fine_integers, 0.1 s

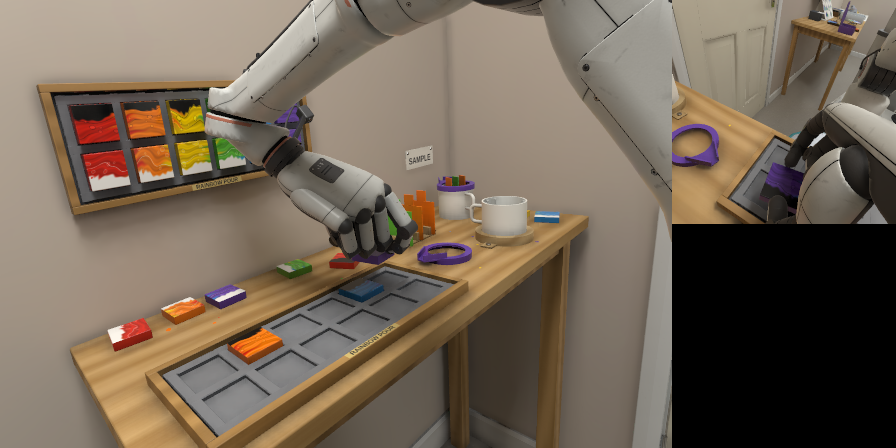R 563 14 65, 17 -36 -92, -90 -43 0, 26, tips 23 33 156, 24 97 156, 9 64 89, -14 60 80, -31 59 72. Base. Camera 44 326 280, 87 -42 -26, -45 -89 -10
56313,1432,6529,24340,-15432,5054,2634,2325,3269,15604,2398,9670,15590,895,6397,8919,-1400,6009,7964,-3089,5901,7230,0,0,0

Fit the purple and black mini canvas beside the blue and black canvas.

56262,186,5159,23182,-16817,4812,1114,2331,3809,15430,2473,9144,15422,896,6339,8950,-1419,6042,7917,-3014,5881,7287,0,0,0
